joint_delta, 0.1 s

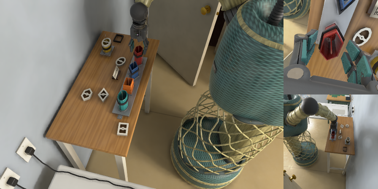R joints 145 37 23 130 -68 -47 -19, 557 -234 958, 0 0 -100, 98 -21 0, 65. Torso joints 630. Base. Camera 539 725 1811, 0 -60 -80, -100 -1 1

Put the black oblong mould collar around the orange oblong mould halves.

R531515512493536461472500 T499 B500500500
